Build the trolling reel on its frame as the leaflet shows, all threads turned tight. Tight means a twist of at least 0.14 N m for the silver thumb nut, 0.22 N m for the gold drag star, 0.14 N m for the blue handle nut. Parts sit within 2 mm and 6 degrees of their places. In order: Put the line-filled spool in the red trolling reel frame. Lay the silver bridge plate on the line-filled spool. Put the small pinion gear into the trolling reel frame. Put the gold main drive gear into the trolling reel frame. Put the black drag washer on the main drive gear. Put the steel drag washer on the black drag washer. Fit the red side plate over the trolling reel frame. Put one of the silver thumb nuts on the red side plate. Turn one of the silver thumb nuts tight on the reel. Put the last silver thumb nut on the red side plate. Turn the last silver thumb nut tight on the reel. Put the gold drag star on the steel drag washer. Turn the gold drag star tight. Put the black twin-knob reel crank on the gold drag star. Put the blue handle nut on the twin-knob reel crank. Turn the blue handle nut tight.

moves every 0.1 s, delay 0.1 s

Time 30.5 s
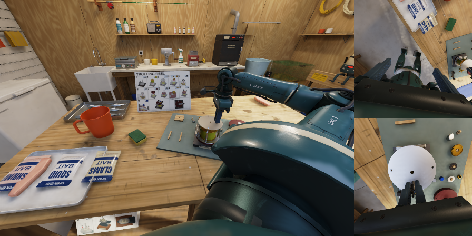C535 R550590368500600500508500600011e602543315 L438502280500600499568500574110e437474210 E453535

R500505500
R500505500
R500505500
R500505500
R500505499e501503499
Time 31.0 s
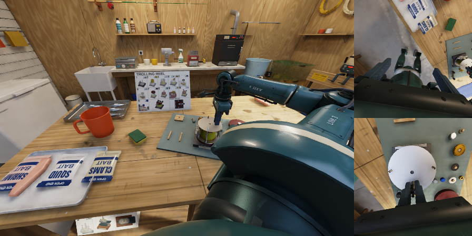C535 R550593368500600500508500600011e602543315 L438502280500600499568500574110e437474210 E453535

R500505499e501504499
R500505500
R500506500
R500505500
R500500500
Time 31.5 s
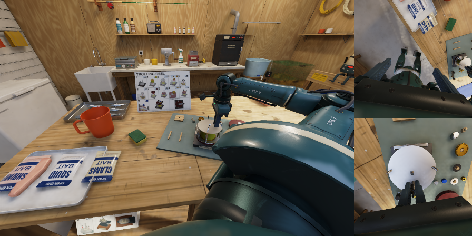C535 R550596368500600500508500600011e602543315 L438502280500600499568500574110e437474210 E453535

hold
hold
hold
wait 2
R500499500500500500517
R500500500
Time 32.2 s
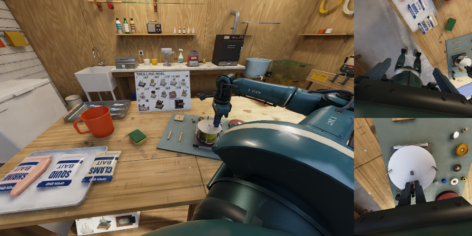C535 R550596368500600500508500600015e602543315 L438502280501600500568500574110e437474210 E453535

hold
hold
hold
hold
R500490500
R500479500500501500500
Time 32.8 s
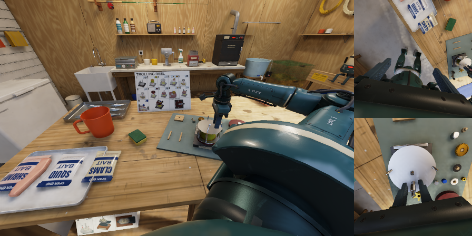C535 R550594368500600500508500600028e602543315 L438502280500600499568500574110e437474210 E453535

R501467503500506500500
R503462507500512500503
R509473521500516500500
R516491534500518500500
R519510540500519500500
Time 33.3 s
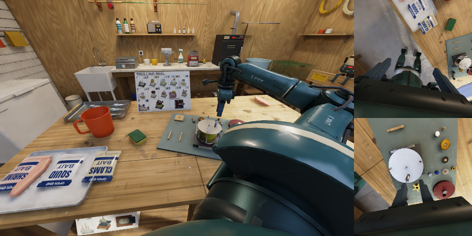C535 R554581377500600500530500596031e599543319 L438502280500600500568500574110e437474210 E453535

R520522541500518499500
R520528541500518499500
R520529541501518499500
R519529541501518500500
R519529541501518500500
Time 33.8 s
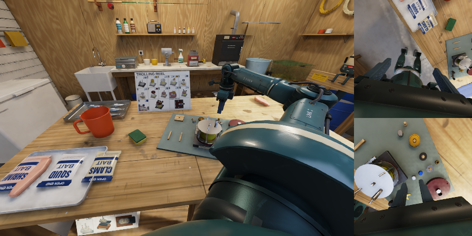C535 R563592396500600499557501582031e594543326 L438502280500600500568500574110e437474210 E453535

R520530540501519499500
R519531539501518499500
R517532534501517499500
R514532528501515499500
R508528517501510499500
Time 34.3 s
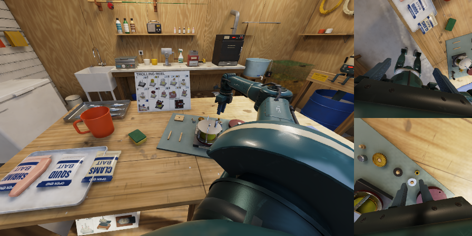C535 R572608415499600499580502560031e579548339 L438502280500600500568500574110e437474210 E453535

R504521507502505499500
R502512502
hold
hold
hold
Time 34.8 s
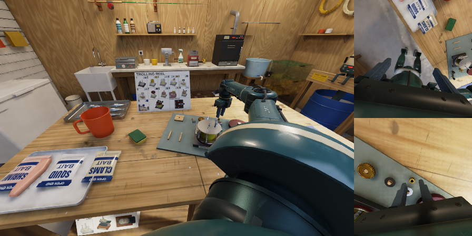C535 R573616418500600500584500554031e573551343 L438502280501600500568500574110e437474210 E453535

R499507500
R498514500
R498516500
R500514500
R500508500
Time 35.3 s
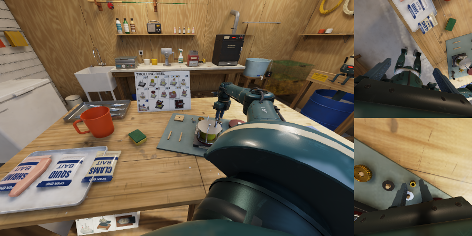C535 R573621418500600500584500554031e572553343 L438502280501600499568500574110e437474210 E453535

hold
hold
R500500500500499500495
hold
R500500500500500500495
R500500499500500500495
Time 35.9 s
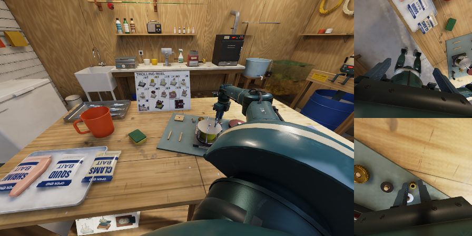C535 R573622418500600500584500555024e571554344 L438502280500600499568500574110e437474210 E453535

R500500499500500500495
R501500500500500500495
R500500501500500500495
R500500500500500500495
hold
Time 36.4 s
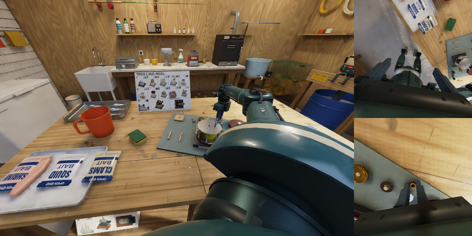C535 R573622418500600500584500555016e571554344 L438502280500600500568500574110e437474210 E453535

R500500500500500500495
hold
R500500500500500500504
R500500500
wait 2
R500490500
R499478499500499500500
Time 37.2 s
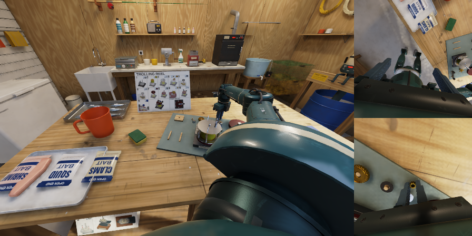C535 R573622418500600500584500555016e571554344 L438502280501600500568500574110e437474210 E453535

R496466494500496500500
R492460487500491500500
R486461477499486500500
R480465468499483500500
R476469463499482500500
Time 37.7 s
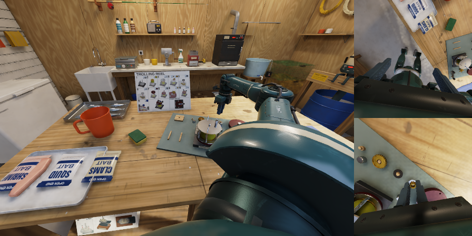C535 R569605413500600501576499565016e581547338 L438502280501600499568500574110e437474210 E453535

R475471461499481501500e523495479 Le500500499
R474473460499481501500
R474474460499481501500
R474474460498481500500
R474475460498481500500
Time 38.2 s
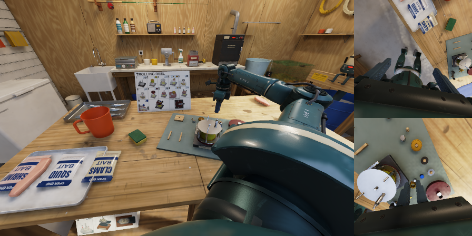C535 R556590392500600501550499586016e593544327 L438502280501600499568500574110e437474210 E453535

R473479458499481500500
R474486459499481501500
R480507469499482501500e505503495
R487527481498484500500
R494531491499490500500
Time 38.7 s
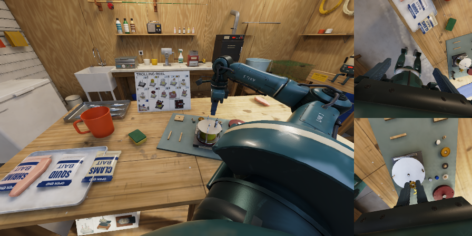C535 R543584372500600501515499599016e598544322 L438502280501600500568500574110e437474210 E453535

R498524497499495501500
R499512499500498501500
hold
R500500500
hold
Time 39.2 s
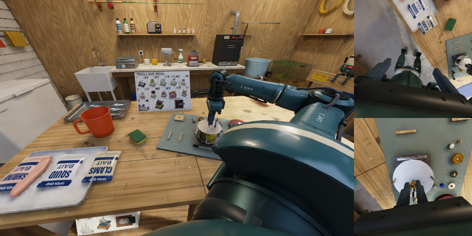C535 R542592370500600500508500600016e599544321 L438502280500600499568500574110e437474210 E453535

hold
R501502501
R501504502
R501505501
R500505500
R500505500
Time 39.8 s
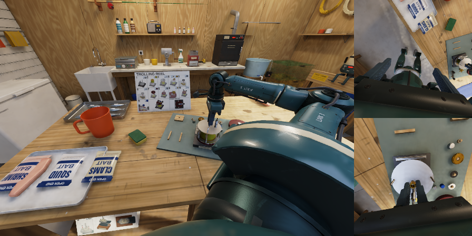C535 R542594370500600500508500600016e599544320 L438502280501600500568500574110e437474210 E453535

R500505500
R500500500
hold
hold
hold
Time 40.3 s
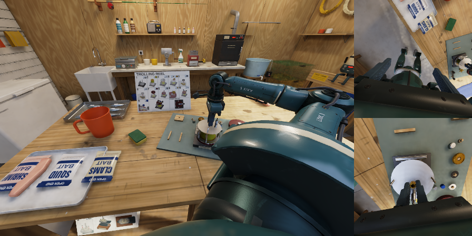C535 R542595370500600500508500600016e599544320 L438502280501600500568500574110e437474210 E453535

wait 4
R499501501
hold
R500502501
hold
hold
